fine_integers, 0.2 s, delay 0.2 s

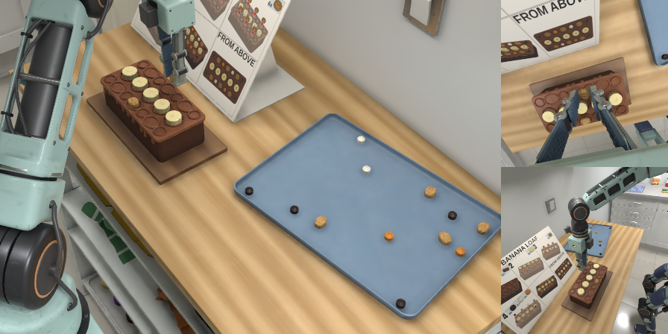R 496 387 139, 0 -1 -100, -2 -100 1, 24. Base. Camera -61 -625 1066, 41 56 -72, 81 -59 0
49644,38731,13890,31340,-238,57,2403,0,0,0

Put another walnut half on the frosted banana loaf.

49042,40936,12873,31463,36,27,2136,1,-9,0
